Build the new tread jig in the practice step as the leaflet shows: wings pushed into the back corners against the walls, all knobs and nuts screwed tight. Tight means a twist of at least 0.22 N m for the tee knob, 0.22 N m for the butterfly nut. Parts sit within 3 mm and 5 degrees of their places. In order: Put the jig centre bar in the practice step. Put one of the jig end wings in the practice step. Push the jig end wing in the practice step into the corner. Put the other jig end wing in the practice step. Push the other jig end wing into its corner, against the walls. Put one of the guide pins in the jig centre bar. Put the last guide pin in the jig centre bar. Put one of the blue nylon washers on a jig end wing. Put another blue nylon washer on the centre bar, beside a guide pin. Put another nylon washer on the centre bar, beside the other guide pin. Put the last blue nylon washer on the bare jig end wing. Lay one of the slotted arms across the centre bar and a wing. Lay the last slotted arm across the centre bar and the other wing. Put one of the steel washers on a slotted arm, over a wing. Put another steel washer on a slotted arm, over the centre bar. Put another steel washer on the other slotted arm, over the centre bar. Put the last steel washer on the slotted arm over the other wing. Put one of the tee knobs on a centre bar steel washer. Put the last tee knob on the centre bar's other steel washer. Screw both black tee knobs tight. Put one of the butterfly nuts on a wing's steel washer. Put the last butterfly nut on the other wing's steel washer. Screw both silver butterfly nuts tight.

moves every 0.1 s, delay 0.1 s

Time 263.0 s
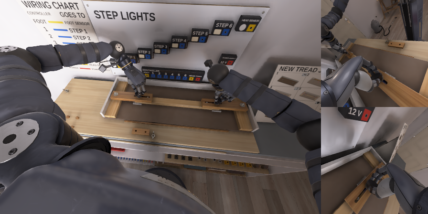C556 R573622348500600500599500512013t515531625i524559625m506559626r490543556l478542551e596570280 L466622359500600500427500569013t516468624i524440626m506439626r490457556l478458551e395554327 E526556

R500500499500490500500t501498500i500502500m500502500e508485498 L500498498500490501500t500501500i500497500m500497500
R500500499500476500500t501497500i500503500m500503500 L500499498500476500500t500502500i500497500m500497500
R500500500500464501500t500496500i500504500m500504500 L500500499500464500500t500503500i500495500m500496500
R500500500500454501500t500491500i500510500m500511500r500499504l500498503 L500500500500454500500t500510500i500489500m500490500r500500503l500501503
R500500499500452500500t500487499i500518499m500516499l500499503 L500499500501452500500t500516500i500485500m500486500r500501504
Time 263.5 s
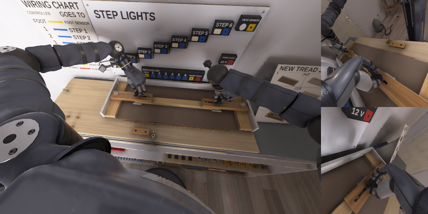C556 R573622348500600500595500532020t515528625i524563626m506563626r490543556l478542551e600563278 L466622359500600500415500552020t516471625i524437626m506435626r490457556l478458551e391554324 E526556

R500499499500453500500t500490499m500513499r500498507l501498506 L500499499501453500500t499511500m500487499r500502507l501502506
R500499500500457501500i500508500r500500504l501499503 L500500499500457500500m500493500l500501504
R500499500501462501500i499500500r500501503l500500502e521494475 L500501500500462500500m500499500r500500504l500500503
R500500500501466501500i500498500r500500502l500500502 L500501500500466500500r500500502l500500502
R501500501500467501500 L500499500501467499500r500500502
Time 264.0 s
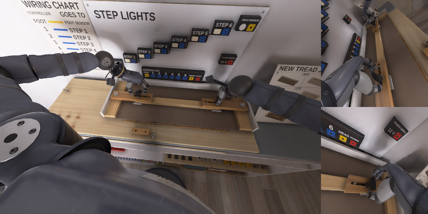C556 R572622348500600500541500591048t515516624i524580625m506578625r490542562l478540556e614560264 L465622360499600500404499473048t515484625i524422626m506421626r490459563l478460557e380552311 E526556

R501500500500467501500i500499500 L500499499500467499500
R501499500500467500500r500499502l500500502e508492489 L500500500500466500500r500500502l501500501
R501500500500467500500 L500500501500466500500
R501499501500467501500 L501500501500467500500
R500500501501467501500l501499501 L501499501501467500500l500501501e510500516
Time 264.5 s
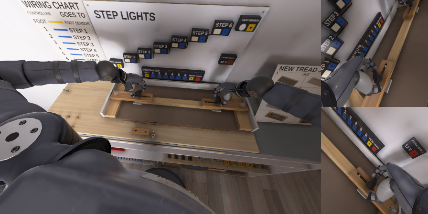C556 R573622348501600499480501598048t515515624i524578625m506578625r490541565l478540559e619557258 L465622359500600499437500422048t515484625i524422626m506422626r490459566l479460559e378553309 E526556

R500499501501467501500 L500500501501466500500
R500500500500465500500 L500499501500464500500i500501500
R500500500500463500500e489527511 L500501500499463500500
R500500500500460500500t500505500i500496500m500495500 L500501500500460501500t500495500i500506500m500506500e530504532
R500501500500455500500 L500501500500455501500
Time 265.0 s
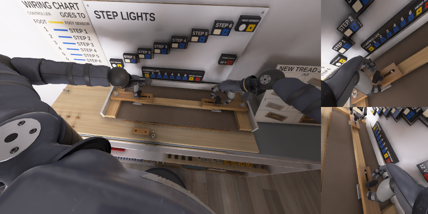C556 R573622348500600500426500567048t515515624i524578625m506578625r490540566l479539560e617563260 L465622360501600500496500400047t515484625i524422626m506422626r490459566l478461560e386554320 E526556

R500500501500450500500i500496500m500495500 L501500500499450501500t500495500i500506500m500506500
R500501500500448500500t500504500i500496500m500495500 L500501500499448501500t500495500i500507500m500506500e543509531
R499499500500457500500i500496500m500495500 L500500500499458501500t500495500i500506500m500506500
R499498500500478500500t500503500i500496500m500495500 L500500499499478501500t500495500i500507500m500506500
R500499499500494499500t500503500i500496500m500495500 Lt500495500i500507500m500506500
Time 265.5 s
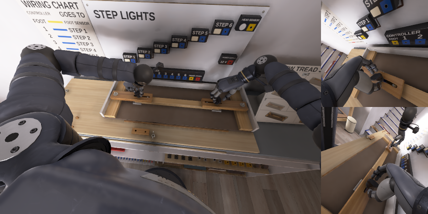C556 R572622348499600500401499488034t515522624i524571625m506570625r490540566l479539560e601567277 L465622359501600501573500431031t515477625i524432626m506431626r490459566l478461560e405557334 E526556

Rt500503500i500496500m500495500 L500499498t500495500i500507500m500506500
Rt500503500i500496500m500495500 Lt500495500i500507500m500506500
Rt500503500i500496500m500495500 Lt500494499i500507499m500501499
Rt500504500i500496500m500495500 Lt500495500i499502499
Ri500496500m500495500 Lt500497500
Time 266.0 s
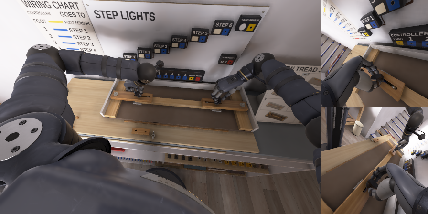C556 R573622348500600500401500483024t515525624i524565625m506563625r490540566l479539560e599566279 L465622360500600500576500436016t515470625i524441626m506437626r490459566l478461560e407558336 E526556

Rt499504500i500496500m500495500 Lt501495499i499504499m500505499r500500499
Rt499504500i500496500m500500499 Lt501490497i499509498m500508498r500500497l501499498
Rt500504500i500501500m500500499 Lt501486495i498511497m500510497
R501500500500505500500t501500500i500499500m500498499 L500500499500505500500i498510497r500500497l501499497
R501500500500525500500t501505499i499497499m500494499r500500499l500500499 L500500499500525500500r500500497
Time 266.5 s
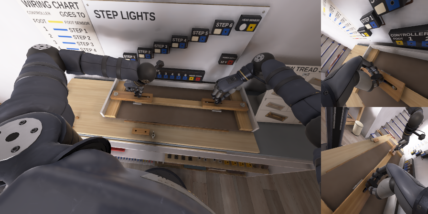C556 R573622348500600500401500483016t515530624i524562626m506560625r490540566l479539560e599566278 L466622360500600500576500435013t515469625i524442626m506439626r490459564l479460558e407558336 E526556

R500500499500545500500t501509497i499493498m500491497r500500497l500500497e538503463 L501500499500545500500l500500498e466490480
R501499498500551500500t501513496i499492497m500491496l501500497 L501500498500551500500i499508497m500506498r500500497l500500498
R501499498500550500500i499494498r500500497e532490463 L500500499500550499500
R501500500501545500500t501513496i499494498m499490496r500500497l501501497 L500500499500545499500r500500497l500499498
R501500500501539500500e516484481 L500500499501539499500
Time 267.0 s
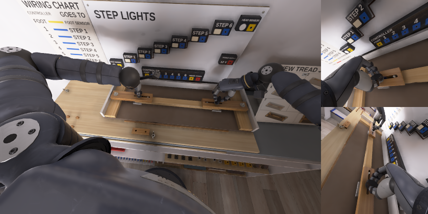C556 R573622348501600499414501552014t515531624i524560625m507559626r490540563l479539557e614566263 L466622360500600499515500401013t516469624i524442626m506440625r490459560l479460555e391554324 E526556

R500499499500536501500r500500497 L500500499501536500500r500499497l500499498
R500500499500535501500r500500497l500500498e507480493 L500500499500535500500
R500500499500534500500 L500501499499534500500l500499498
R499500499500533500500t502513496r500501497l500500498 L500501499499534499500
R499500499500533500500 L500501499500533499500r499499499
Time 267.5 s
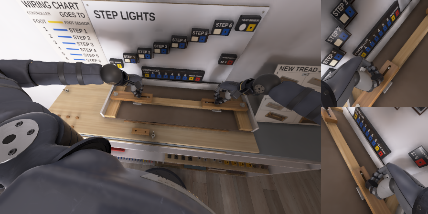C556 R573622348500600499466501594013t515531624i523560625m506559626r490540559l479540553e619557257 L466622359499600500450499413013t516469624i525442626m507440625r490458557l478459552e380552311 E526556

R499500500500533500500e495501508 L499501500500533499500
R499499500500533500500r499501499l500501499 L499501500500533500500
R499499500500534500500 L499501500500533500500
R499499500500535500500 L499501500499534500500
R498499500500535499500r500502499l500501499e483504522 L499501500499535500500
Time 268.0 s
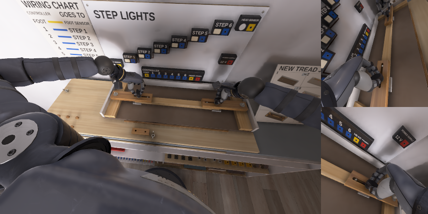C556 R573622348499600500526500597013t515531624i523560625m506559626r490542557l479541552e616558262 L465622359499600501409500458013t516469624i525442626m507440626r490458556l478458551e378552310 E526556

R498499500499536499500 L499500500499536499500
R499499500499543500500 L499500500500542499500e518500524
R499499500499551500500 L500501499500550500500
R499499500499555500500e462509533 L500500500500555500500
R499500500499555500500t501512497i499496499m499492497 L500501500500556500500t499487496i498507497r500499499
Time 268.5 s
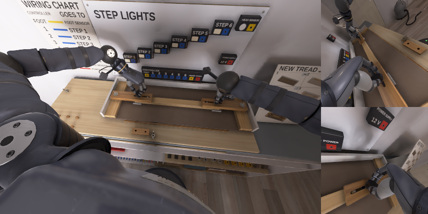C556 R573622348499600501585500552013t515531624i523559625m506559626r490543556l478542551e605562275 L465622360500600500405500532013t516469624i525442626m507440626r490458556l478458551e387552320 E526556

R499499500499538499500t501506499i500498500m500497499e471502521 L500500500500539500500t500494499i499503499m500502499
Rt501500500i500501500m500501500 L500500500500514501500t500501500i500499500m500499500r500501500
R499499499499493500500t501498500i500502500m500502500 L500500500500492501500t500502500i500498500m500498500r500501500
R499499499499478500500t501497500i500504500m500503500 L500501499500477500500t500503500i500497500m500497500
R500500499500465500500t501496500i500504500m500504500 L500500500500464500500t500503500i500496500m500496500e476494480
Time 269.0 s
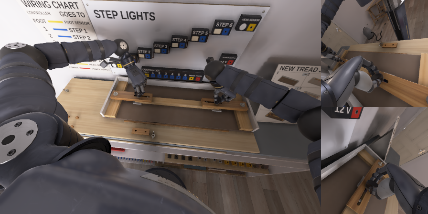C556 R573622348500600500600500506017t514529624i523561625m506560626r490543556l478542551e595563282 L465622359500600500432500573016t516471624i524441626m507438626r490458556l478458551e396554329 E526556

R499500499500455501500t500491500i500510500m500512499r500499502l500499501 L500500500500455500500t500509500i500488500m500490500r500500503l500501501
R500500499500452501500t500488500i500514500m500516499r500498506l501498505e533488472 L500499500501452500500t499513500i500483500m500483499r500501503l501502505
R500500499500453500500t500491500i500512500r500498504l500499504 L500499499501453500500t499510500m499484498r500501507l500501503
R500500499500457500500r500497504l501498504 L500499499501456500500m499492499l501502504
R500500500500462500500i500503500r500498504l500499504e520493477 L500500500500461499500i499498500m499500500l501502503
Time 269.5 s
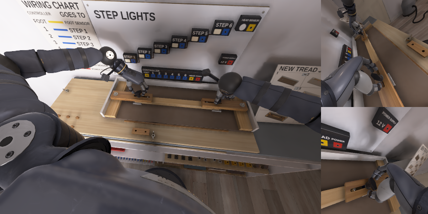C556 R572622348500600500567500574043t515517624i523575625m506576625r490541560l478540554e610559271 L465622360499600500400499503045t515483624i524424626m507421625r490459560l478460555e383552316 E526556

R501500500500465501500l501499504 L500500500500466499500m500503501r500501503
R500500500500466501500l500501503 L500500500500467500500r500500502l500500502
R500499500500467501500r500500502l500500502 L501500499500467500500m501502500r500500502
R501500500500467501500l500500501e508487489 L501500500500466500500l500500501
R501500500500467501500r500501501 L500500500500466500500r500500501l500500501
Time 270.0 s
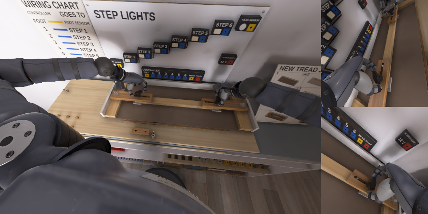C556 R572622348500600500506500600047t515516624i523578625m506578625r490539564l478539559e618556260 L465622359500600500419499441047t515484624i523422626m506421625r490460565l478461558e378552309 E526556

R501499500500468500500r500501501 L500499501501467500500
R501500501500468500500 L500499501501468500500
R501500501500468501500 L501499501501467500500
R500500501500466501500 L501500501500466500500e518502523
R500500500501465500500e492533507 L501500501500465500500
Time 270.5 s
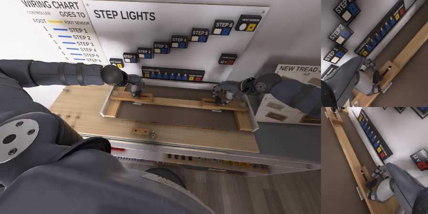C556 R572622348500600499449501586047t515516624i523578625m506578625r490540566l478539560e619554259 L466622359500600500467500405047t515484624i523422626m507422625r490460566l478461559e382553314 E526556

R500500500501463500500t500505500i500496500m500495500e487537511 L500501500500463500500t500495500i500506500m500505500
R501502499500457500500 L500501500499457501500
R500500500500451500500t500505500i500496500 L500501500499451501500t500495500i500506500m500505500e541503536
R499500501500448500500t500504500i500496500m500495500 L500501500499449501500t500496500i500506500m500505500
R499500501500453500500t500504500i500496500m500495500 L500500500499453501500t500496500i500506500m500505500
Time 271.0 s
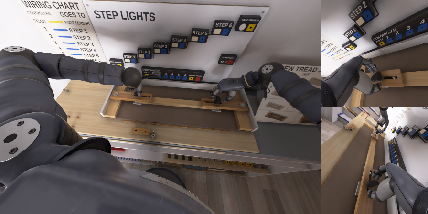C556 R572622348500600500404500527039t515520624i523574625m506573625r490540566l478539560e610567268 L466622360501600500541500409037t515480624i523428626m507427625r490460566l478461559e397555330 E526556

R499499500500472499500t500504500i500496500 L500500499499472501500t500496500i500506500m500505500
R500498499500490499500t500504500i500496500m500495500 L500500499499490501500t500495500i500507500m500505500
Rt500504500i500496500m500495500 Lt500495500i500506500m500505500
Rt500504500i500496500m500495500 L500499498500500500500t500495500i500507500m500505500
Rt500504500i500496500m500495500 Lt500495500i500507499m500505500
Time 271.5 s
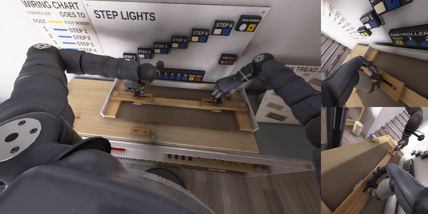C556 R572622348499600500402499483027t515526624i523568625m506566625r490540566l478539560e599567279 L466622360500600500577500436023t515474625i523437626m507435625r490460566l478461559e408557336 E526556

Rt500504500i500496500m500495500 Lt500495500i500502499m499500500
Rt500504500i500496500m500495500 Lt500495500
Rt500504500i500496500m500495500 Lt500498499i500503499m500502499
R501500499500505499500t499500500i500496500m500500499 L501500499500505500500t500494498i499506499m500505499r500500499
R501501500500525499500i500496500m500500499 L500500500500525500500t501490496i498510497m500509497r500500497l501499498
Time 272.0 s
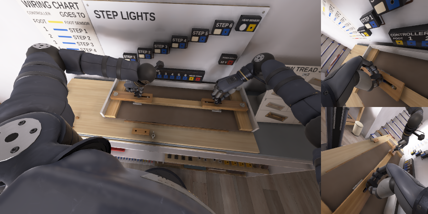C556 R572622348499600500401499483016t515530625i523562625m506561626r490540566l478539560e599566279 L466622359500600500576500435016t515468625i524439626m506435626r490460566l478461559e407557336 E526556

R501501500500545500500t501506498i500499499m500496498e539502462 L500500500500545500500t501487496i498510497l501499497
R501499498500552500500t501512497i499497498m500493498r500500497l501501498 L500499498500551500500t501486496r500500497
R501498499501550500500t502516496i499495498m500490497e532489464 L500499498500550500500r500500497l501499498
R500499500501545501500m499489496r500500497l501500497 L499500499501545500500t499486496l501499498
R500499500501539501500r500500497l500500497 L499500500501540499500r500500497l500500498
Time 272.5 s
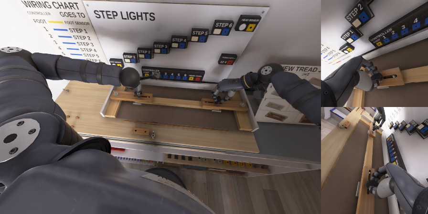C556 R572622348501600499414501552014t515532624i523560625m507562626r490540564l479540558e614565263 L466622360499600499516499401013t517468624i524441626m506439625r490460562l479460556e391554325 E526556

R500499500501536500500t501513496r500500497 L499500500500536499500
R500499500501535500500r500500497l500500498e506479495 L499499500500535499500r500499497l500500498
R500499499500534500500t500509497i499497499m500492497r500500497l501501498 L499500499500534500500
R500500499500533501500l501501498 L499500500500533500500
R500500500500533501500r500501497l500501498e497499505 L499500500500533499500r500499498l500499498
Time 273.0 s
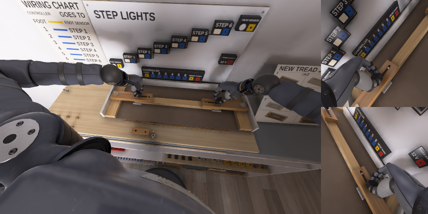C556 R572622348501600500466501594014t515532624i523560625m506562626r490540560l479540554e620557257 L466622359499600500450499414013t516468624i524441626m506439625r490459558l479460553e380553311 E526556

R500499500500533500500i500497499m500491496l500500498 L499500500500533499500
R500499500500534499500t501510497l500501498 L499500500500533500500
R500499500500534500500i500498499r499501499 L499500501500533500500t499487496r499499499l500499499
R499499500500534500500l500501499e487503518 L499500501500534499500
R499499500500535500500r499501499 L499500501500535499500
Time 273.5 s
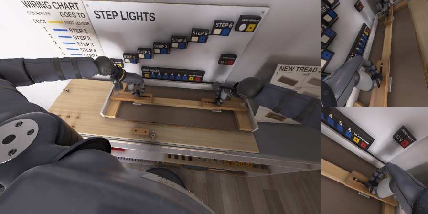C556 R573623348500600500526500596014t515532624i524560625m507561626r490541557l479541551e616559262 L465623359499600500409499458013t516468624i524441626m506439625r490458556l478459551e379552310 E526556

R499499500500536500500t500511497i499497499r500502499 L499500501500536500500e512499518
R499499500500541500500t500513496i499496499m499490496 L500499500500542500500
R500500500499548500500t501514496m499489495e469506531 L500499500500549500500
R500500501499553500500 L501500500499553499500e531501533
R500499501499555499500m499490496 L501500500499555500500t499488496m500505498
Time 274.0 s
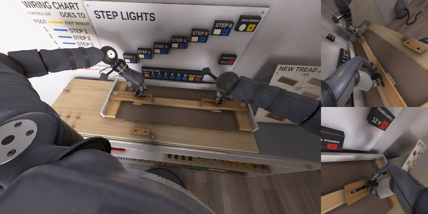C556 R572623348499600500585501553014t515532624i523560625m507561626r490543556l478542551e605562275 L465623359499600501405499531013t516468624i524441626m506439625r489458556l478458551e387553320 E526556

R500499499499540499500t500507498i500499499m499495498e470505521 L501499500499541500500t499494498i499504498m500502499
Rt501500500i500501500m500501500 L501499500499517500500t501500500i500499500m500499500
R500499499500494500500t500498500i500502500m500502500 L501499499500494500500t500501500i500498500m500498500
R499499499500479500500t500497500i500503500m500503500 L501499499500479501500t500503500i500497500m500497500
R500499499500466500500t500496500i500504500m500504500e524491484 L500500499500466501500t499503500i500496500m500496500
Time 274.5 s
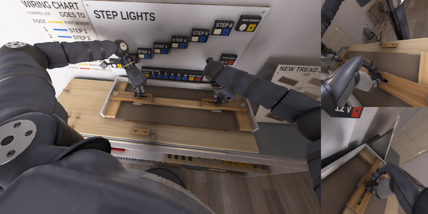C556 R572623348500600500600500505017t515530625i523561625m507563626r490543556l478542551e594564282 L465623359500600500432500573016t516470624i524440626m506437625r489458556l478458551e396553329 E526556

R501500500500455501500t500492500i500509501m500509500r500498502l500499502 L500500499500455500500t499508500i500489500m500492500r500501502l500501502
R500500499500452501500t500487500i500514501m500514500r500499504l500499503e534487472 L500499499500452500500t499515500i500484500m500486500r500501504l500501503
R500500499500453500500r500498507l501497504 L500499499500453500500t500511500m500486500r501503505l501502506
R500500499500456500500m499506499l501499505 L500500500501456499500t500507500m500492500r500501506l501501503
R500500500500461501500i500503500r500500504 L500500500501461499500m500499500r500500504
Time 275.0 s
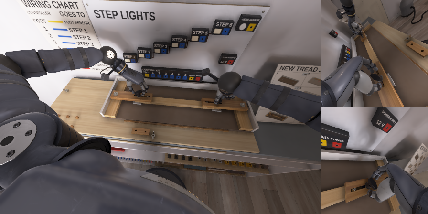C556 R572622348501600500568500573043t514518625i523575626m507576626r490541560l478540554e609558271 L465622360499600499400499505044t515483624i524425626m507423625r490459560l478459554e383552316 E526556

R500500500500465501500r500500502l500500503e517494479 L500500500500465500500r500499503l500500502
R501500500501467501500r500500502 L500500500500467500500r500500502
R500500500501467501500l500500502 L500499499500467500500r500500502
R500501500500467501500r500500502e507489490 L500499499500467500500r500500502l500500502
R501500500500468501500r500499501l500500501 L501500500500468500500
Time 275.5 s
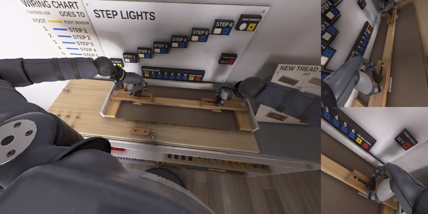C556 R572622348500600500508500600048t514515624i523578626m506578625r490541565l479539558e618556260 L465622359500600500418499442047t515485624i524422626m507422625r490460565l478460558e378552309 E526556

R501499500500469501500 L501500501500468500500
R501500500500469500500 L500500501501467500500l501501501
R501500501500468500500 L500499501501467500500
R501500501500466500500 L500500501500466500500e516502522
R500500501501465500500e494527505 L501500501500465500500
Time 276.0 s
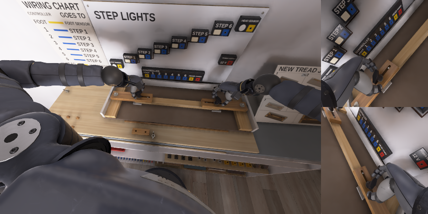C556 R572623348500600499451501587048t514515624i523578626m506578625r490540566l478539559e619555259 L465623359500600500465500406047t515485624i524422626m507422625r490459566l479461560e382553314 E526556

R499500500500463501500t501504500i500496500m500497500e488533511 L501500501500464500500t500496500i500504500m500503500
R500501499500458500500t501505500i500495500m500495500 L500500500500459501500t500495500i500505500m500505500
R500501500500452500500t500505500i500495500 L500500500499452501500t500495500i500505500
R500500501500449500500t500505500i500494500m500495500 L500501500499449500500t500495500i500506500m500505500e544505533
R499500501500450500500t500504500i500495500m500495500 L500501500499451501500t500496500i500506500m500505500
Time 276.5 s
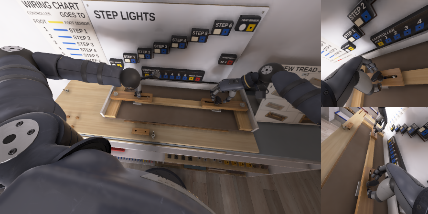C556 R572622348500600500405500531039t515519624i523573626m506573625r490540566l478539559e611566267 L465622360501600501538500407039t515481624i524427626m507426625r490459566l479461560e396555329 E526556

R499499500500467500500t500504500i500494500m500495500 L500500500499468501500t500496500i500506500m500505500
Rt500504500i500494500m500495500 L500500499499487501500t500496500i500506500m500505500
Rt500505500i500494500m500495500 Lt500495500i500506500m500505500
R501499499500500499500t500505500i500494500m500495500 Lt500495500i500506500m500505500
Rt500505500i500494500m500495500 Lt500495500i500506500m500505500
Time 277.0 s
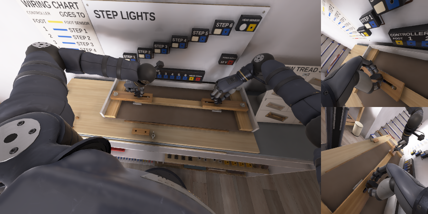C556 R572622348499600500401499483025t515525625i524564626m506566625r490540566l478539559e599566279 L466622360500600500576500436025t515475625i524436626m507434625r490459566l479461560e407557336 E526556

Rt500505500i500494500m500495500 Lt500495500i500502500m499500500
Rt500505500i500494500m500495500 Lt500495500m500499500
Rt500501500i500499500m500495500 Lt500495500
R501500499500503500500t500504499i499497499m500499500 L500500499500502500500t500497499i499504499m500503499
R502501500500521499500t501510497i499494498m500497498r500500499l501500499 L500500500500521500500t500494498i499507498m500506498r500500498l500500498
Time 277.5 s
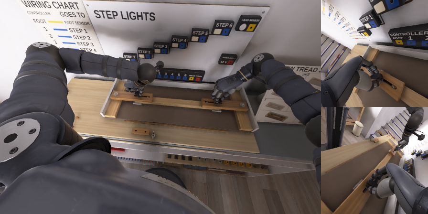C556 R572622348499600500401499483015t515530625i524559627m506560626r490540566l478539559e599566279 L466622360500600500576500435017t516468625i524439626m506435626r490459566l479461560e408557336 E526556

R502501500500542499500t501515496i499491497m500495497r500500497l501500497e538502464 L500500500500542500500i499508498r500500497l501500497
R501500498501553500500t502515496m500492496 L500499498500552500500t500491497
R501499498501554500500r500500497e536485461 L500499498500554500500t500489497i499507498r500500497l501499497
R500500499501547501500t503513496m499491496r500500497l501500498e525470475 L500499499501547499500t499487496i498508497m500503499r500500497
R500500500501538501500l501500498e515461486 L499499500501538499500t499486496i498509497m500504499l500500498
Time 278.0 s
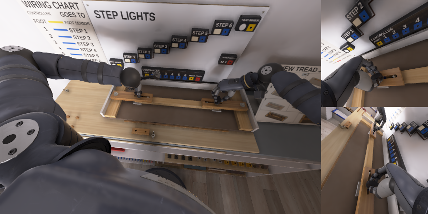C556 R572622348501600500414501551013t514532624i525558626m507562626r490540563l479539557e614564264 L466622360499600499517499401014t516468624i524440626m506438624r490460563l479461556e392554325 E526556

R500500499500533501500r500500497l500500498 L500499500501533499500r500500497l500500498
R501500499500531500500r500500497l500500498 L500499500500531500500t499487496l500500498
R500500499500529500500e499473501 L500499500500530500500
R500500499500528500500t504513496r500501498l500501498 L500499500500529499500r500499497l500499498
R500500499500528500500e496488505 L499499500500529499500
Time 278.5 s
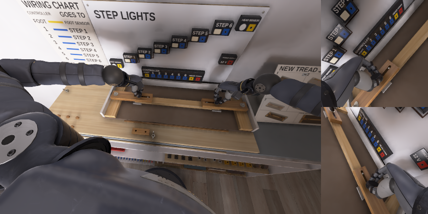C556 R572623348500600500460500592013t514532624i525558626m506561625r491540559l479539553e618548260 L466623359499600500456499410013t516467624i524440626m507438625r490460559l479460553e381552313 E526556

R500500499500529500500 L499499500500529499500
R500500499500531500500i497492497r499501499l500501499 L500499500500530500500
R500500499500533500500e493503510 L500499501500532500500r499499499l500499499
R500500499500534500500 L500499501500533499500
R500500499500535500500i498491497r500501499l500501499 L500499501500534499500
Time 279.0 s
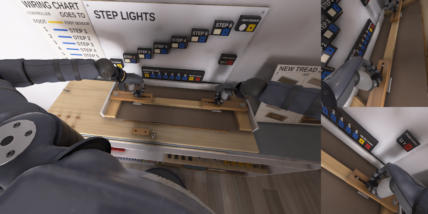C556 R572622348500600500514500599013t515532624i524559626m506561625r490541557l478541552e616546263 L465623359499600500415499447013t516467624i524440626m507438625r490459557l478459552e378552309 E526556

R499500499500535500500 L500499501500536499500
R499500499499536500500e480503523 L500499501500537500500e512497519
R499500499499541500500 L500499500500542500500
R499500499499548499500 L500499500500548499500
R499500499499553500500e465510530 L501499500500553499500
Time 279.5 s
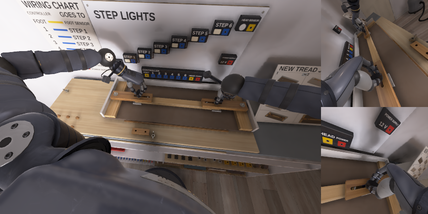C556 R572623348499600501573500568013t516532624i523559626m506561625r490542556l478542551e607549274 L465623359499600500401499513013t516467624i524440626m507438625r490458556l478458551e384552317 E526556

R499500499499555500500t502513496i499491497m500493497r500501500 L501499500500555500500t500488496r500499499
R499500499499541500500t501506499i499496499m500497499 L501499500499540500500t500494498i499504498m500502499r500499500
R499500499499516500500t500499500i500501500m500501500r500499500 Lt500501500i500499500m500499500r500501500
R499499498500494500500t501498500i499502500m500502500r500499500 L501498499500494501500t500501500i500498500m500498500r500501500
R499499498500479500500t501497500i500503500m500503500 L501498499500479501500t499502500i500497500m500497500
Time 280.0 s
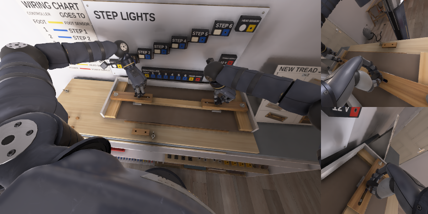C556 R572623347500600500600500501015t515531625i524559626m506562626r490542556l478542551e593555284 L465623359501600500435501576014t516468624i524440626m507438625r490458556l478458551e397553329 E526556

R500500499500466500500t500496500i500503500m500503500e522489485 L500499499500466500500t499503500i500496500m500496500
R500500500500456500500t500492500i500511499m500508500r500499502l500499502 L500500499500456500500t499508500i500490500m500491500r500501502l500501502e471496474
R500499499500452500500t499486500i500518499m500514500r500499503l500499503 L500499499500452500500t500515500i500485500m500486501r500501506l500501503
R500499499500453500500t499489500i500514499r500499507l501498506e529490472 L500499499501453500500t500512500m500489500r500501505l501503504
R500500499500456501500i500507500l500499504 L500500499501456500500l501501505
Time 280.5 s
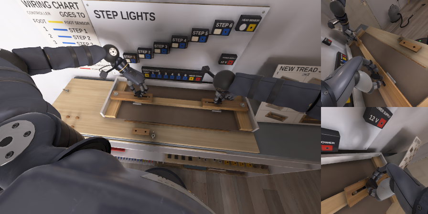C556 R572623348500600500579500561034t516522625i523571626m506570626r490541558l478541552e605549276 L466623360499600500402499522033t515477625i524430626m507428625r490459558l478459552e386552319 E526556

R500500500500461501500t500498500l500500503 L500500500500461499500t500502500r500500502
R501500501500465501500r500500503l500500502e517494479 L500500500500465499500r500500502l500500503
R501500501500467501500 L500500499500467500500r500500502l500501502
R501499500501468500500r500500502 L500499499500467500500r500500502l500500502
R501499500501468500500l500500501e507489489 L500500500500467500500r500500502
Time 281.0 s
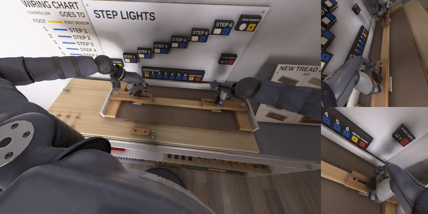C556 R572622347500600499519501598048t515515625i524578626m506578626r490540565l478540558e615546264 L465622359500600500412499453047t515484625i524422626m507422625r490460563l478461558e379552309 E526556

R501500499500469501500 L501500500500468500500r500500502l501500501
R501500501500471501500 L501500501500470500500
R501501501500472500500 L500500502501471500500r500500501
R500499501500473500500l501499501 L500500501501472500500
R500499501500472500500e504531496 L500500500500472500500e512500517
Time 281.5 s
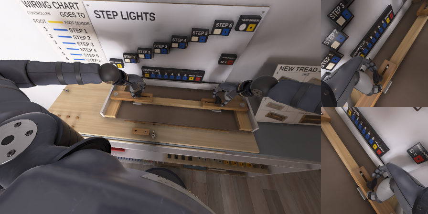C556 R572623347500600500464500593048t515515625i524578626m506578626r490540566l478540559e617543261 L465622359500600500452500412047t515484625i524422626m507422625r490460566l479461560e380552311 E526556

R500500500500468500500e503545495 L500499500500469500500
R501501499500465500500e496547502 L501499500500466500500
R501501500500462500500t500505500i500494500m500494500e488539510 L501501500499462500500t500495500i500506500m499505500
R500501500500456500500 L500501500499456501500e537501535
R500501500500450500500t500505500i500494500 L500501500499451501500t500495500i500506500
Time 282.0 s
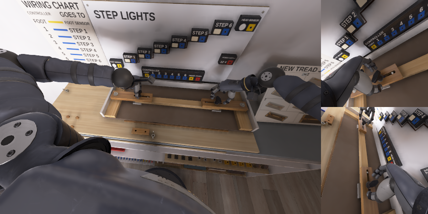C556 R572622348500600500418500557046t515516625i524577626m506577626r490540566l479539559e616562262 L465622360501600500510500401046t515484625i524423626m507423625r490460566l479461560e389553323 E526556

R499500501500448500500t500505500i500494500m500494500 L500501500500449501500t500495500i500506500m500504500
R499500500500456500500t500504500i500494500m500494500 L500501499499456501500t500495500i500506500m500504500
R499499500500476500500t500505500i500494500m500494500 L500500499499475501500t500495500i500506500m500504501
R500498500500492499500t500505500i500494500m500494500 Lt500495500i500506500m500504501
Rt500505500i500494500m500494500 Lt500495500i500506500m500505500
